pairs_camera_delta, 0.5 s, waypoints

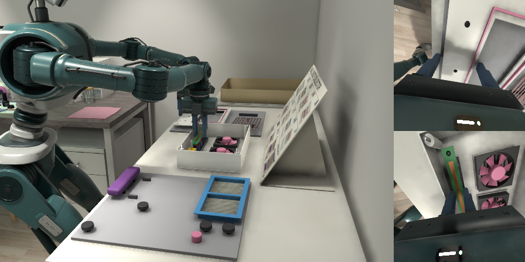R 11 8 1241, 1 95 32, 97 6 -22, 19. L -23 -74 1571, 1 95 32, 97 6 -22, 86. Base. Camera 462, -2 -95 -32

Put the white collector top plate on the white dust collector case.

R: position x=+0 y=+0 z=+0 grip=-19 | L: position x=+0 y=+1 z=+0 grip=-23
